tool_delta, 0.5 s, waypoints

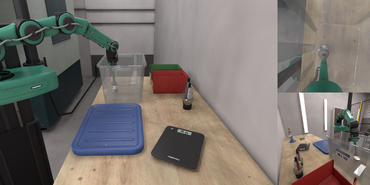R -170 424 1166, -3 97 24, 98 -1 19, 40. Camera 489, 0 39 92, 100 0 0

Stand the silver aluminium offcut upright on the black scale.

R500499533500501500500
